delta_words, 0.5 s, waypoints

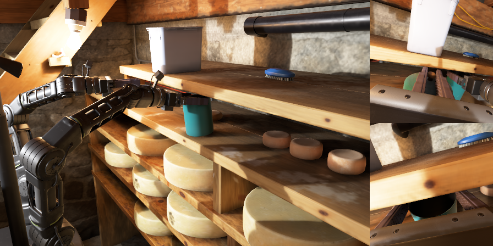R 35 249 1203, 85 16 51, 51 0 -86, 105. L -195 195 1293, 95 0 30, 30 0 -95, 20. Camera 1751, -1 27 96, 100 3 0

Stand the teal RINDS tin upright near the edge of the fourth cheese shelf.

R right 40 up 3 away 25 tipaway 4 tipright 8 close 10 L right 0 close 3
